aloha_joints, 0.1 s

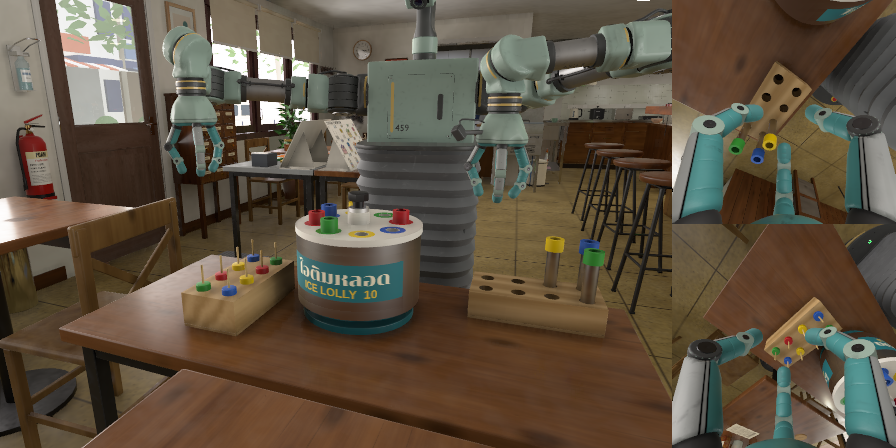R joints 101 71 -88 101 -128 125 68, 439 -439 1009, 0 1 -100, -16 99 1, 56, tips 0 -36 147, 31 18 147, -31 18 147. L joints 105 44 -101 129 -112 100 -68, 381 178 969, 0 -1 -100, -51 -86 0, 55, tips 0 36 146, 31 -18 146, -31 -18 146. Torso joints 341. Base. Camera 1276 108 1129, -93 -26 -25, -27 96 -1
[1.841, 0.776, -1.758, 2.254, -1.960, 1.738, -1.193, 0.39, 0.000, 0.036, 0.146, 0.031, -0.018, 0.146, -0.031, -0.018, 0.146, 1.755, 1.242, -1.542, 1.767, -2.233, 2.176, 1.183, 0.39, 0.000, -0.036, 0.147, 0.031, 0.018, 0.147, -0.031, 0.018, 0.147, 0.341, 0.000, 0.000, 0.000]

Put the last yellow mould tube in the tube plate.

[1.877, 1.030, -1.844, 2.318, -2.005, 1.753, -1.389, 0.40, 0.000, 0.037, 0.146, 0.032, -0.019, 0.147, -0.031, -0.018, 0.146, 1.754, 1.241, -1.543, 1.767, -2.234, 2.176, 1.182, 0.40, 0.000, -0.036, 0.146, 0.032, 0.018, 0.147, -0.030, 0.018, 0.146, 0.341, 0.000, 0.000, 0.000]
